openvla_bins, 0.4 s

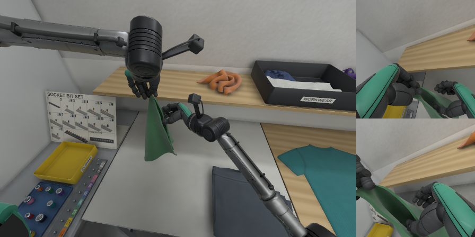R -64 -7 537, -90 23 37, 14 -66 74, 41, tips 15 19 124, 21 75 126, 4 75 125, -13 75 122, -27 77 109. L -75 -74 437, 3 59 81, 42 73 -54, 0, tips 13 -57 117, 21 -45 122, 2 -56 126, -12 -48 122, -28 -51 109. Base. Head 8 42. Camera 1494, 0 -74 -67

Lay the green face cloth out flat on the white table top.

134 143 137 128 131 128 108 128 128 128 128 128 128 128 128 128 128 128 128 128 128 128 128 128 128 128 128 128 0 128 128 128 128 128 128 128 128 128 128 128 128 128 128 128 128 128 128 128 128
